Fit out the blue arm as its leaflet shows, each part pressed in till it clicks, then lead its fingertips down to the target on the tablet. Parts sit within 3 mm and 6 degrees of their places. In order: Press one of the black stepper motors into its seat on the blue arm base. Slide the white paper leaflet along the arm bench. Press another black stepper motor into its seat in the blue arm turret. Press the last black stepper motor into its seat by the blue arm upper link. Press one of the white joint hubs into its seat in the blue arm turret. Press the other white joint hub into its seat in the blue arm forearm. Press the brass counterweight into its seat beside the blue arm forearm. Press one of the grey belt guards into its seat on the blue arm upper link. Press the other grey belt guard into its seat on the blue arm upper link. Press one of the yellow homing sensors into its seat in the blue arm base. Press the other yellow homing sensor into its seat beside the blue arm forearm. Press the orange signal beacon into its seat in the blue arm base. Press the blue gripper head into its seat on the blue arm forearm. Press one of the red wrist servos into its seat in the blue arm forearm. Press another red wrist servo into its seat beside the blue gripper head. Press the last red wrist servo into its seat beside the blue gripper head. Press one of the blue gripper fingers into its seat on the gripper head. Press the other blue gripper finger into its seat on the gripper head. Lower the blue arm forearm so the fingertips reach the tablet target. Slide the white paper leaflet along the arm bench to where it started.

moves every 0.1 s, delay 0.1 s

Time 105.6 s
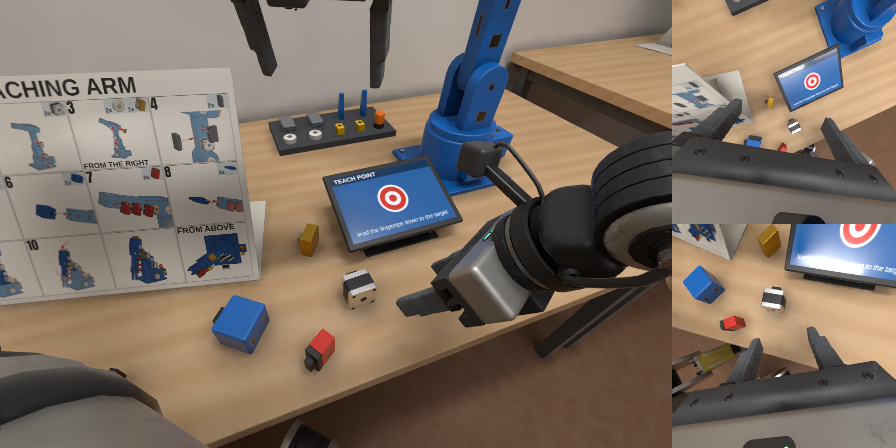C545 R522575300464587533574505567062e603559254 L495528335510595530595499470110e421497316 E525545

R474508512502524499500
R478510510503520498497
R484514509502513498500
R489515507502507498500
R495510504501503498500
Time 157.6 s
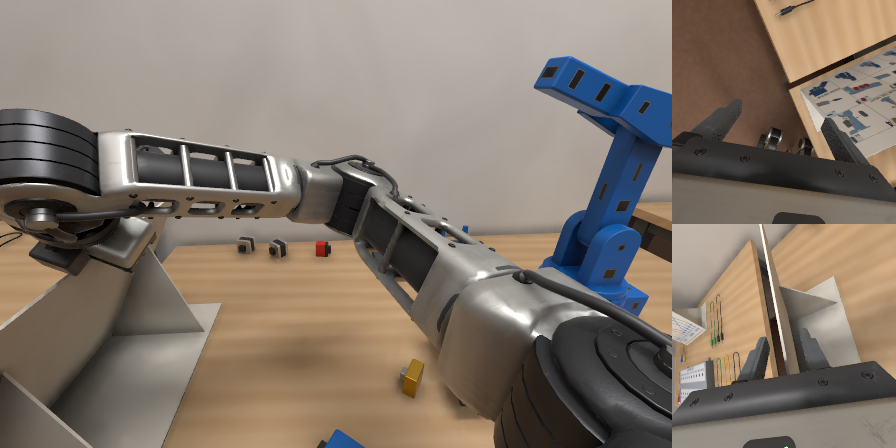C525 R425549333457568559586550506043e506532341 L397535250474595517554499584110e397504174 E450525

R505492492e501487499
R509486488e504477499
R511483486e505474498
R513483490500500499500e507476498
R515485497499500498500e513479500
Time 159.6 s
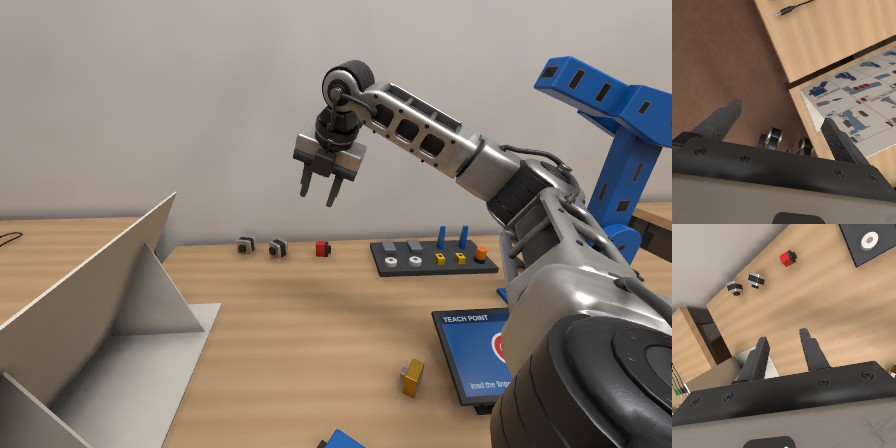C525 R492550389475590534593532483043e562532340 L397535250474595518554499584110e397504173 E450525

R556520528497501499500
R558521525497502499500
R558522522497502498500
R559522519498502498500
R560523516
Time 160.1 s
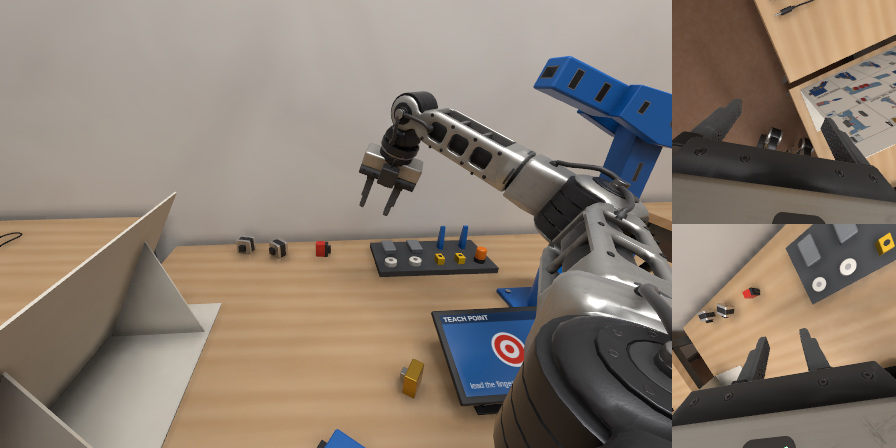C525 R519560402477593530593530479043e575535333 L397535250474595518554499584110e397504173 E450525

R561523513499502498500
R562523510
R560521507499501497500e515503488
R557520503499501497500e512503489
R546516501499501498500e510502491
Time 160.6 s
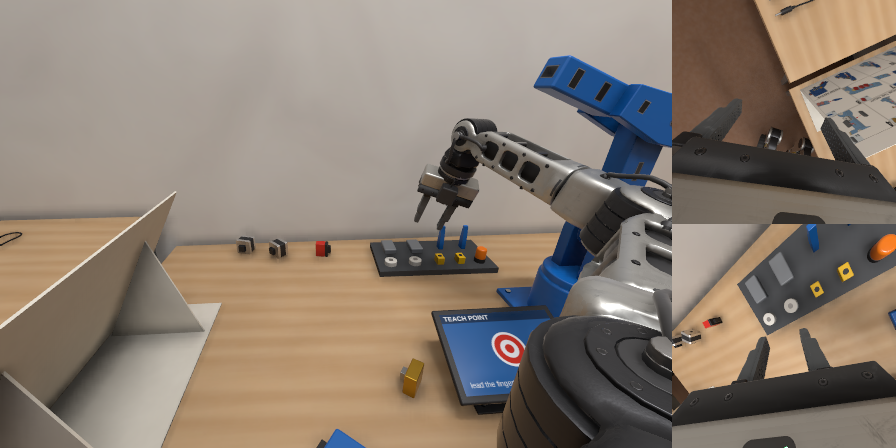C525 R555573408481594528594525476043e585536326 L397535250474595517554499584110e397504174 E450525

R534512500500501498500e507501494
R520507500500501498500
hold
R502500500
hold
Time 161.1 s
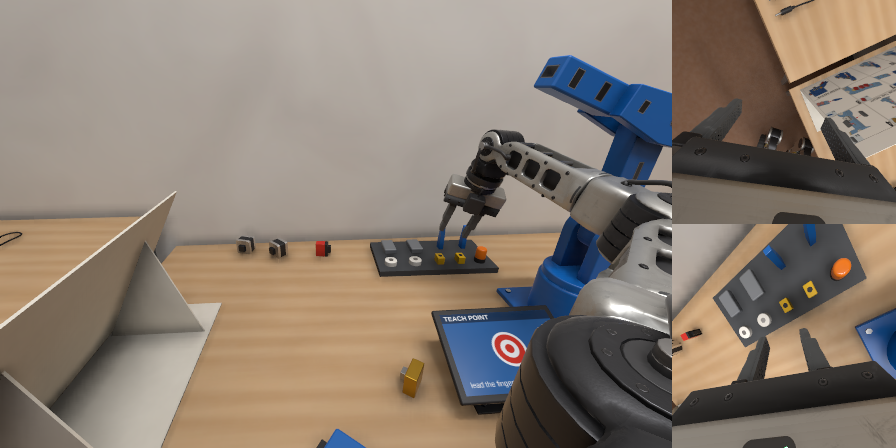C525 R568578408484595527594523475043e588537323 L397535250474595517554499584110e397504174 E450525

hold
B500500503
B500500512
B500500525
R498500500 B500500538
L500500499 B500500550
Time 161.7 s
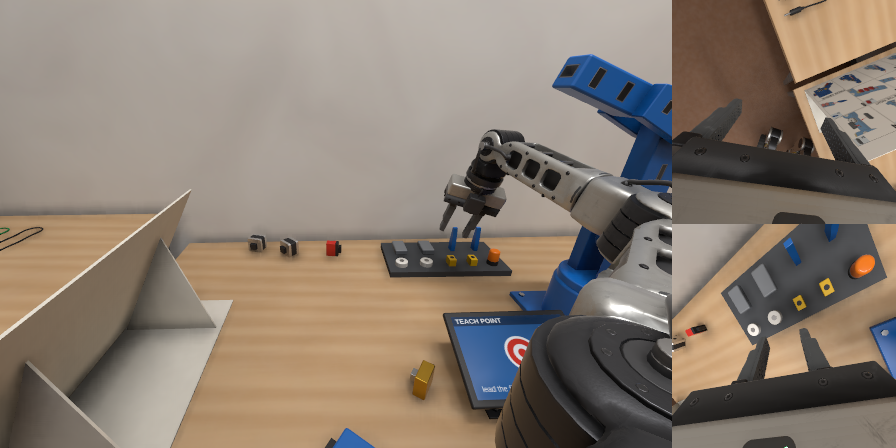C525 R568578408484595527594523475043e589537322 L397535250474595517554499584110e396504175 E450525

R498500500 B500500560
L499500499 B500500567
B500500573
R499500501 B500500576
B500500577
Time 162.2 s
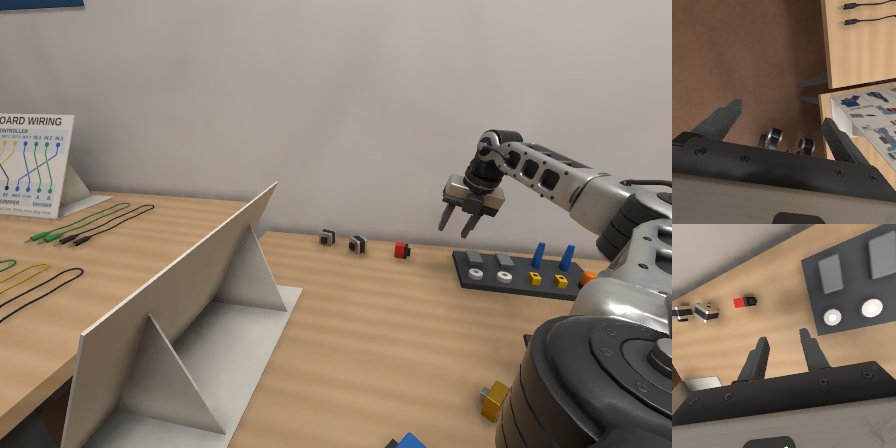C525 R567578408484595527594523475043e590537321 L397535250474595518554499584110e395504176 E450525

R500500500 B500500575
B500500572
B500500565
B500500556
R501500500 B500500546
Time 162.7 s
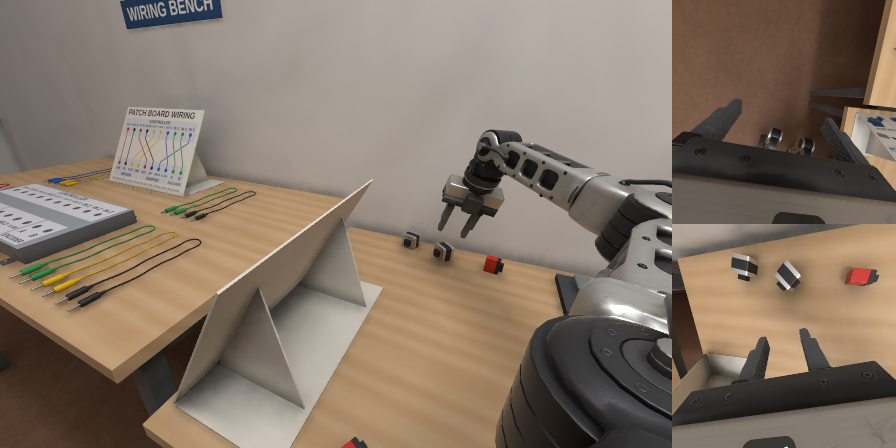C525 R567578409484595527594523475043e589537321 L397535250474595518554499584110e396504176 E450525

B500500534
R501500500 B500500521
R502500499 L501500501 B501500508
R502500499 B510500501
R501500500 B525500499
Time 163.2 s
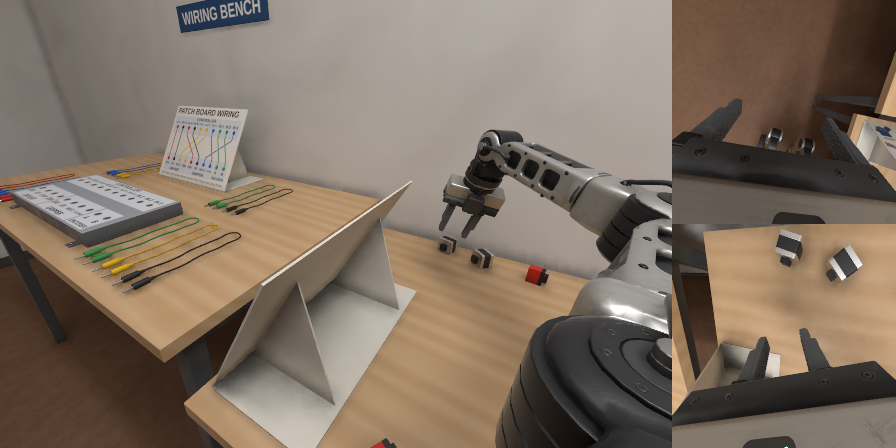C525 R568578408484595527594523475043e588537323 L397535250474595518554499584110e397504173 E450525

B541500500
B551500500
B554500500
B551500500
B541500500
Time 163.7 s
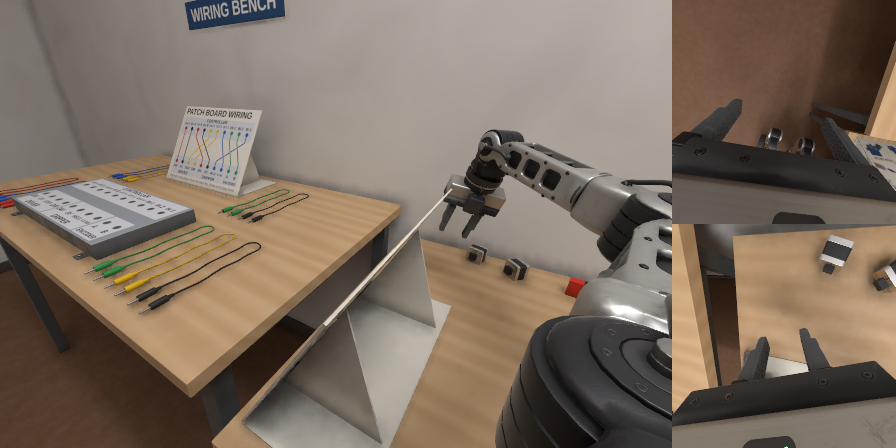C525 R568578408484595527594523475043e590537321 L397535250474595517554499584110e399504172 E450525

B527500500
hold
hold
hold
hold
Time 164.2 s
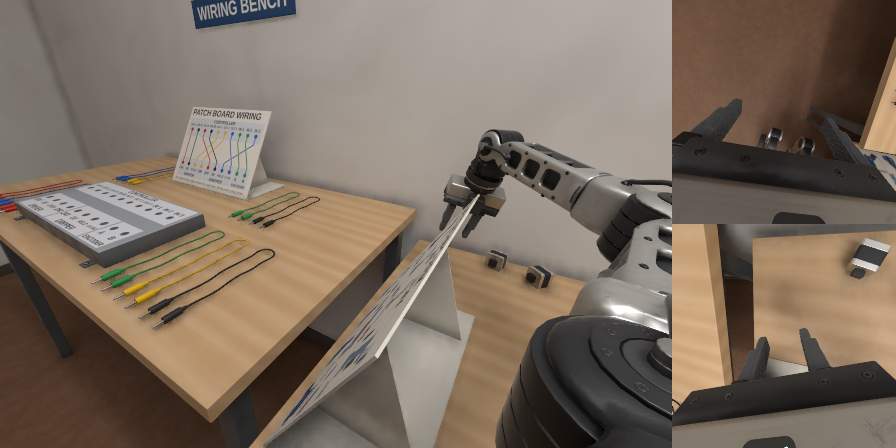C525 R568578408484595527594523475043e587537323 L397535250474595517554499584110e396504174 E450525

hold
hold
R509503500502501502500
R520507500505504504508
R534510500507514503500
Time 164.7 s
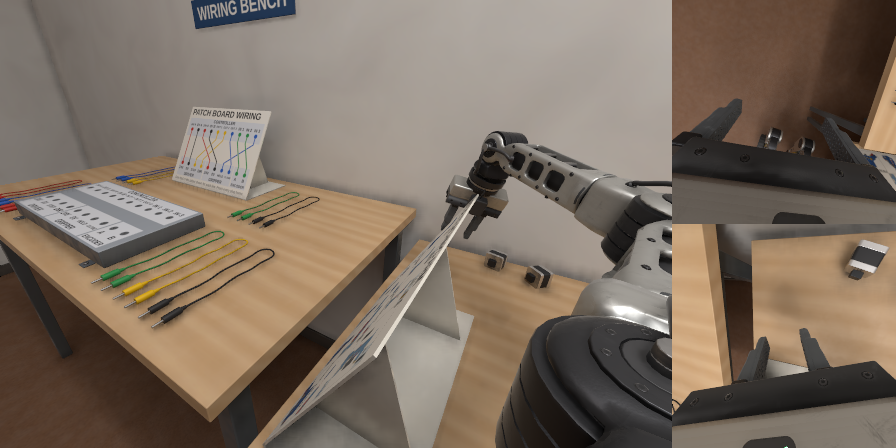C525 R570579408483594530593525474047e588537322 L397535250474595517554499584110e397504173 E450525

R542511501508523500506
R546514506505528492500
R546516512501529485503
R541517518499526480500
R536518519498522478500
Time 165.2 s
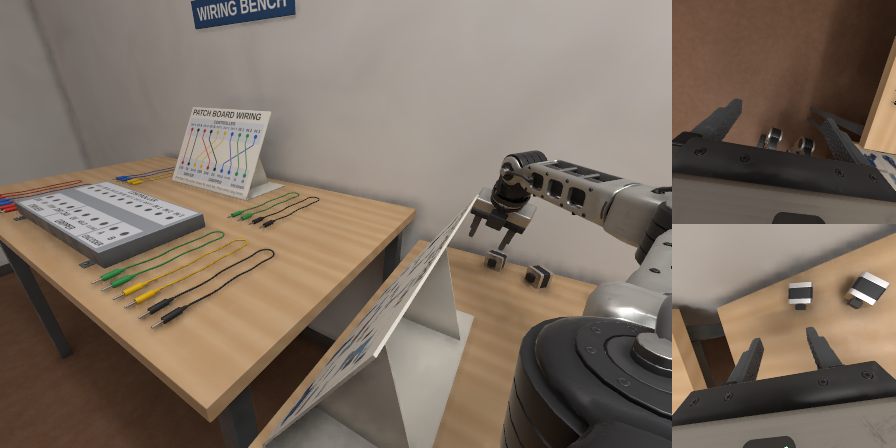C525 R593586412511591540577518439060e593536317 L397535250474595517554499584110e397504173 E450525

R526518517498515483500
R516517512498509489500
R508510506499504494500
hold
hold
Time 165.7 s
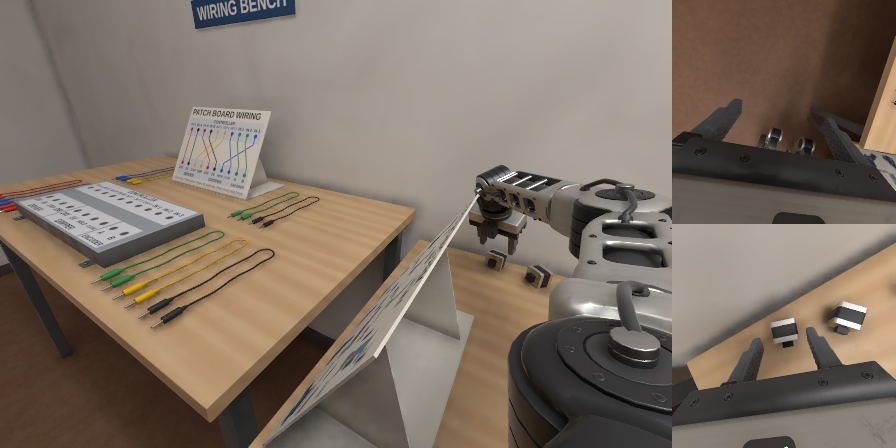C525 R602593418537587532565500424060e581537329 L397535250474595517554499584110e397504173 E450525

hold
R501507501
R503514503
R505522505
R505525506
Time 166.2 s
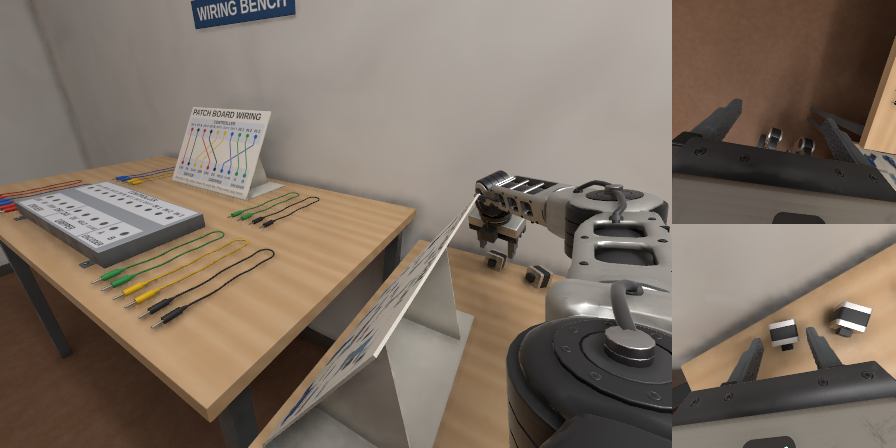C525 R604597419538587533565500424060e580538330 L397535250474595517554499584110e397504173 E450525

R506522505
R505516504
R503509502
R500503501501500500500
hold
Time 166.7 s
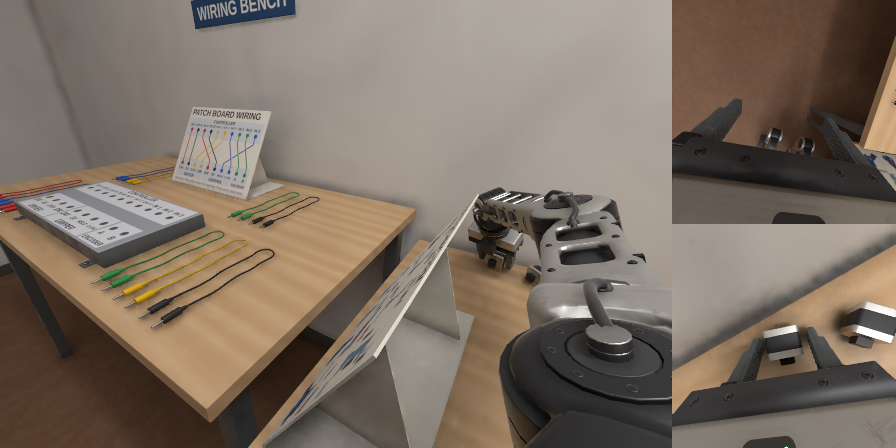C525 R606606421538587533565500424060e574541334 L397535250474595517554499584110e397504173 E450525

R500500499500500500470
R500500500
hold
hold
hold
R500497500
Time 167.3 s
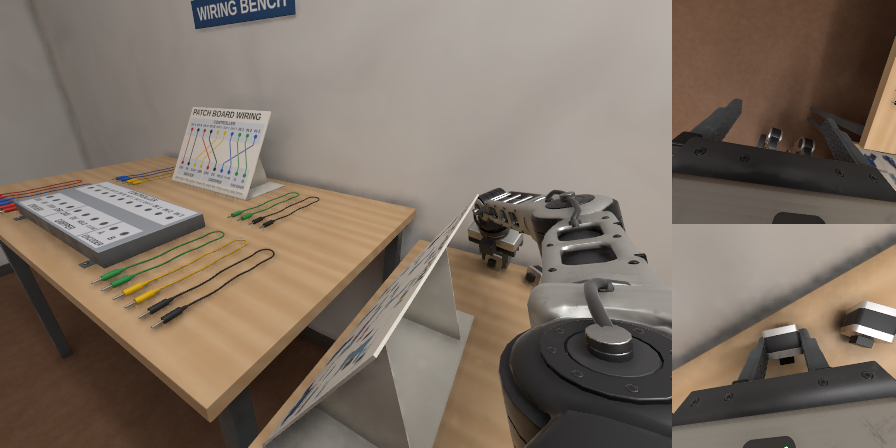C525 R606606421538587533565500424042e574541334 L397535250474595517554499584110e397504173 E450525

R500494500
R500491499
R500490499
R500492500
hold
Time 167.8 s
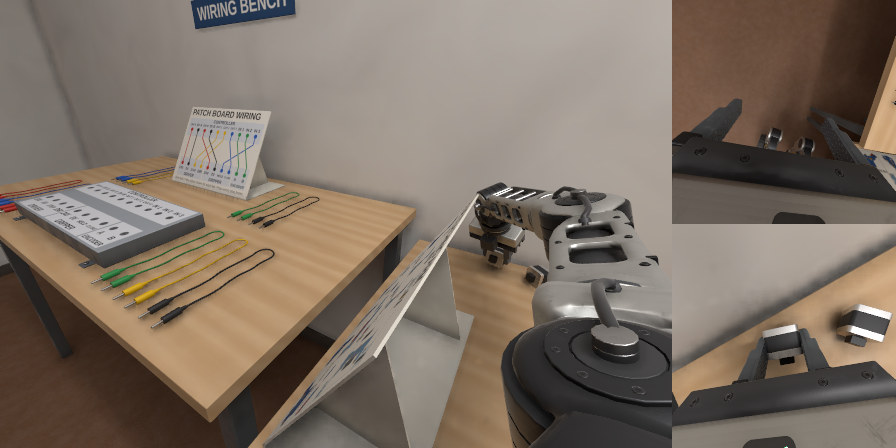C525 R606603421538587533565500424042e576540333 L397535250474595517554499584110e397504173 E450525

hold
hold
R498492497500501503500
R493483494500501508500
R483478490499499517500
R470477487499497525500
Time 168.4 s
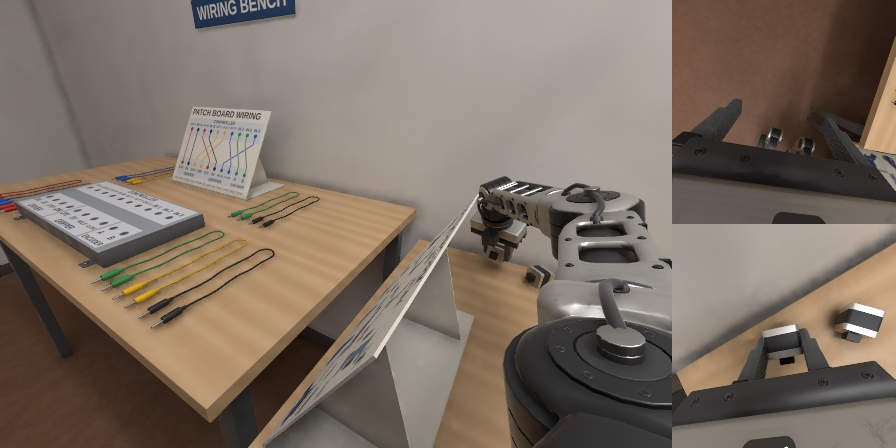C525 R604599420533589532564504424042e578538331 L397535250474595517554499584110e397504173 E450525

R454477487499494530500
R442477488500490532500e514501487 Le500500500
R435475491501486530500e509504491
R434471492502485528500e506503495
R434466493503484524500e502502498
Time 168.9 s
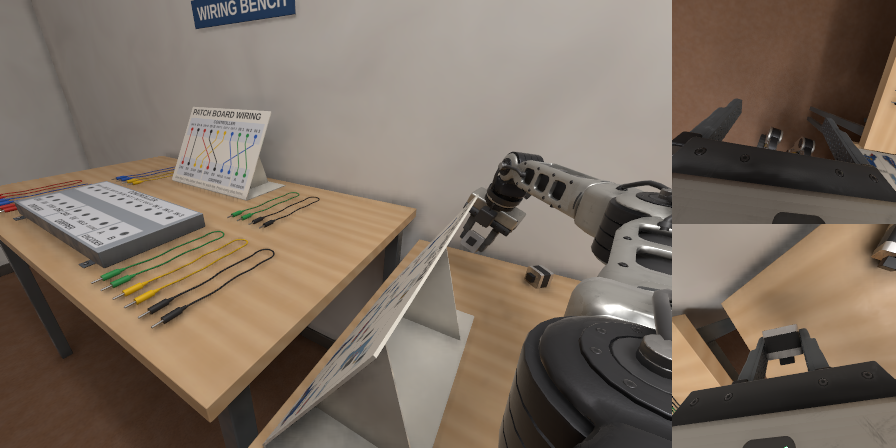C525 R584588414487594532564533431042e587537324 L397535250474595517554499584110e397504173 E450525

R437463494505484522500
R440460494506483519500
R443457492506483517500
R446453490507484515500
R450451488507484513500
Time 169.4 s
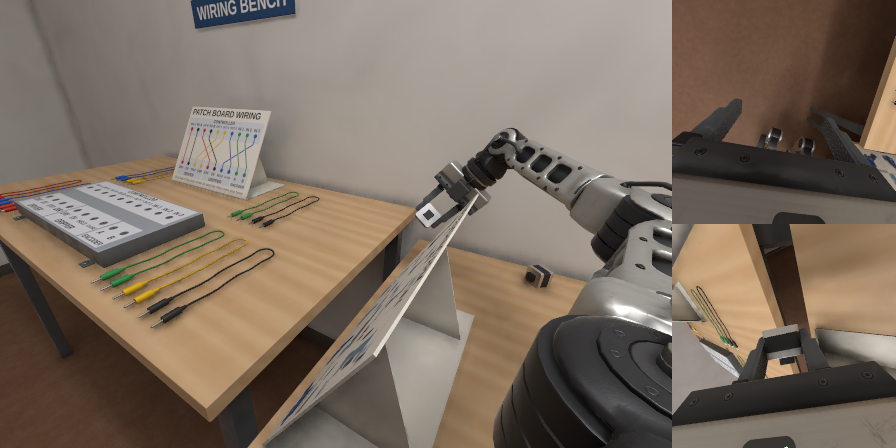C525 R548567410440576527562565456042e586537324 L397535250474595517554499584110e397504173 E450525

R454449486508484511500
R457448485509485510500
R461447482509486509500
R463447480509486507500
R465447477510486505500
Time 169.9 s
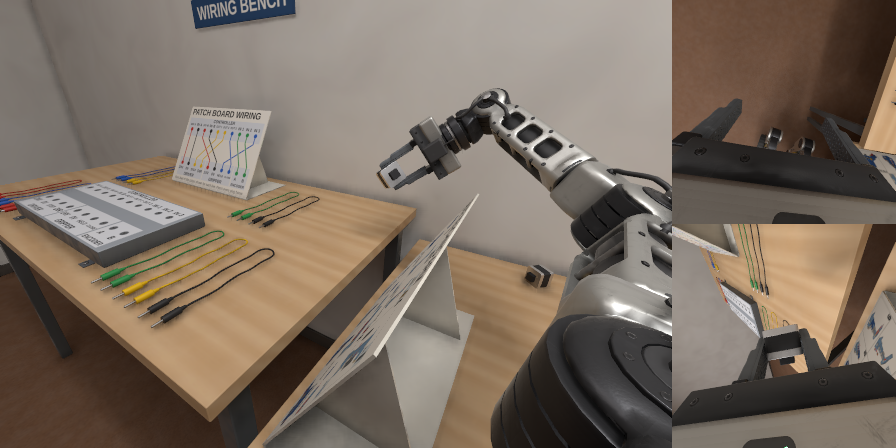C525 R524540402421558517556581484042e583536328 L397535250474595517554499584110e397504173 E450525

R467448475510487504500
R469448473510489503500
R469449471510489501500
R470451468510490500500e480485512
R470453466510490499500e481482509
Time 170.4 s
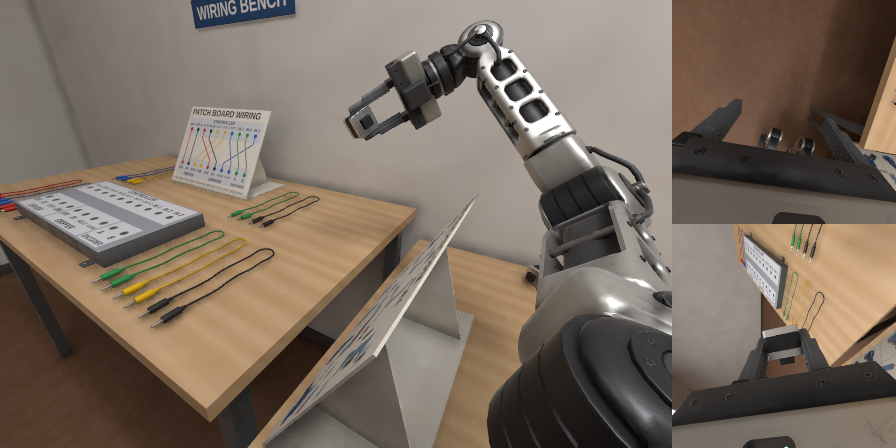C525 R507512388415552508552584512042e574532334 L397535250473595517554500584110e397504173 E450525

R470455464511491498500
R469459462511493496500
R466464461510494495500
R464467459510494494500
R462473458509495493500
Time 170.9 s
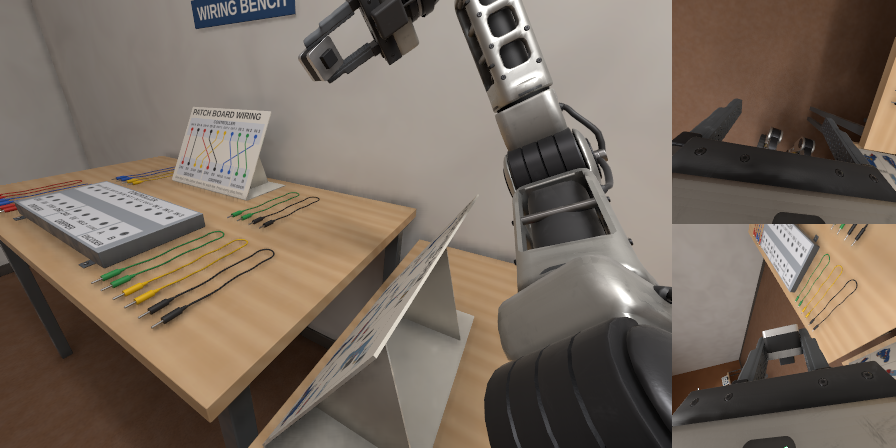C525 R490490369417555506554577536042e562522339 L397535250474595517554500584110e397504173 E450525

R460478457509496492500
R457486458509497491500e469471497
R455492458508497491500
R457498462507498492500
R461503467506498493500
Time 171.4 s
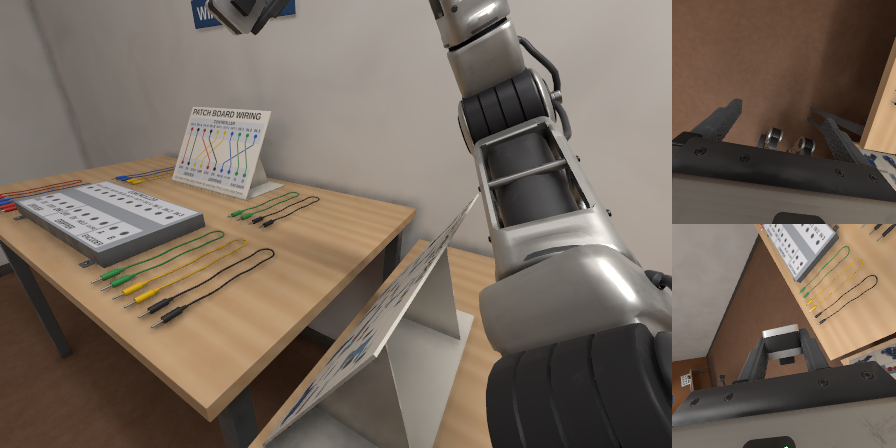C525 R468480346426566510561560551042e545506339 L397535250474595517554500584110e397504174 E450525

R470505475504499495500
R479504484503499497500
R490502492
hold
hold
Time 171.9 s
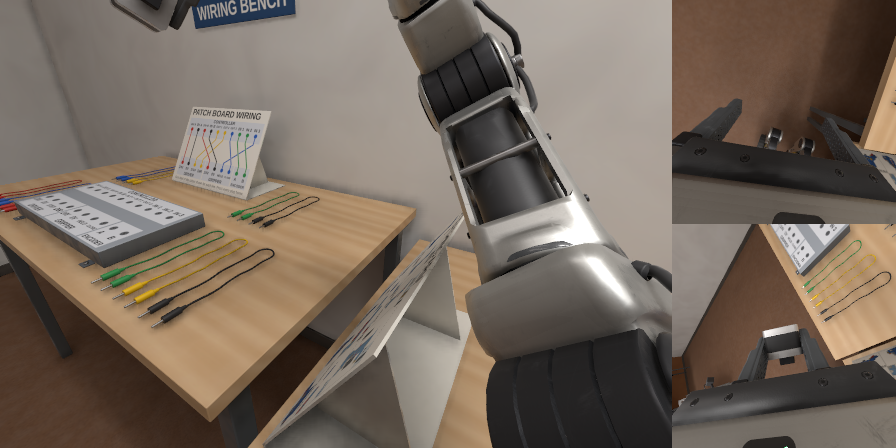C525 R454482334432572514565551557042e534500337 L397535250474595517554499584110e397504174 E450525

hold
B499500500
B493500500
B483500500
B472500500
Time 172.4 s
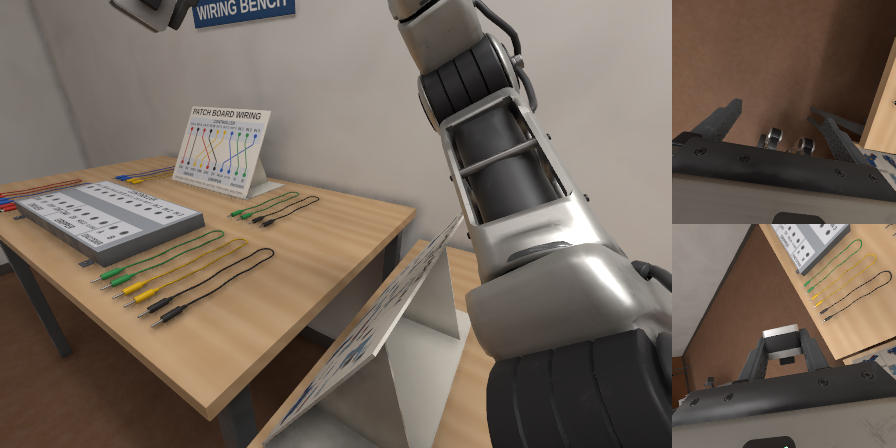C525 R454482334432572514565551557042e534500336 L397535250474595517554499584110e397504173 E450525

B461500500
R501499499 B451500500
B443500500
B437500500
B434500500
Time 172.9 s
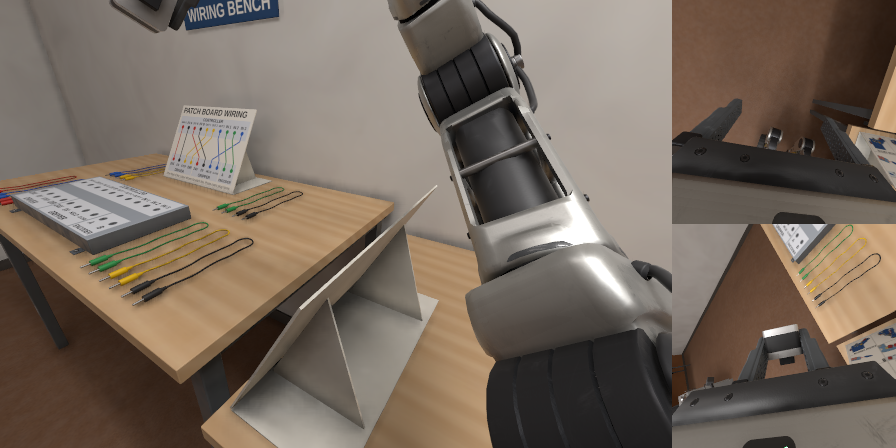C525 R454482334432572514565551557042e534501336 L397535250474595517554499584110e397504173 E450525

B434500500
B435500500
B438500500
B444500500
B452500500
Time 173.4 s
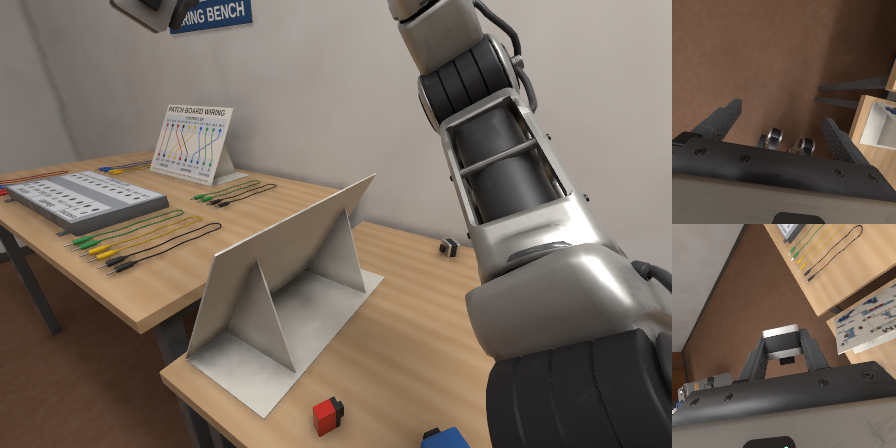C525 R454482334432572514565551557042e534501337 L397535250473595517554499584110e397504174 E450525

B461500500
B471500500
B483500500
B494500499
B500500497
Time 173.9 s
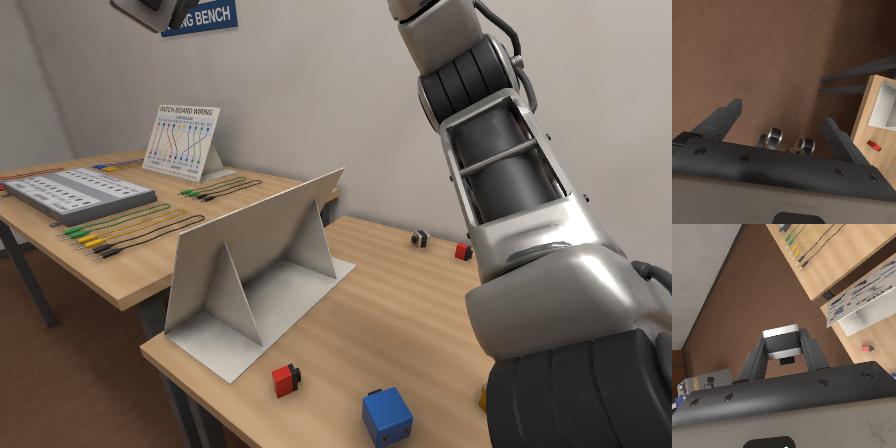C525 R454482334431571514565551557042e533501337 L397535250473595518554499584110e396504174 E450525

B501500492
B500500487
B499500481
B499500476
R501499500 B499500471
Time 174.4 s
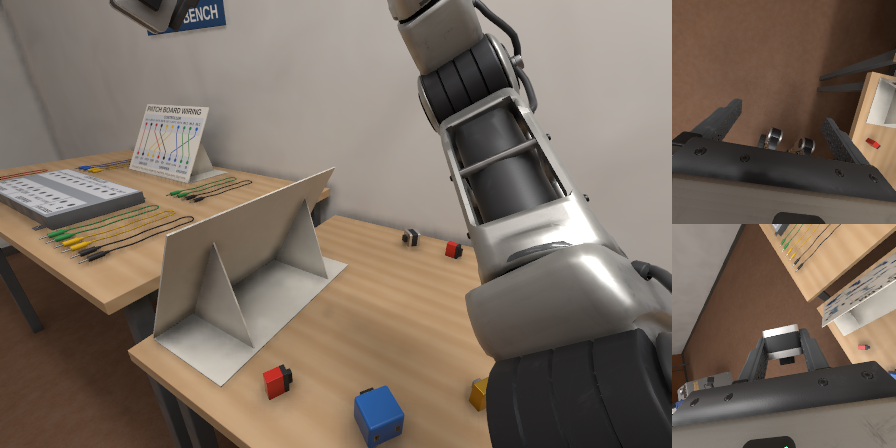C525 R454482334432572514565551557042e534501337 L397535250474595517554499584110e397504173 E450525

L500500501 B500500467
B500500462
B500500457
L501500500 B500500452
R501500500500501500500 B500500448
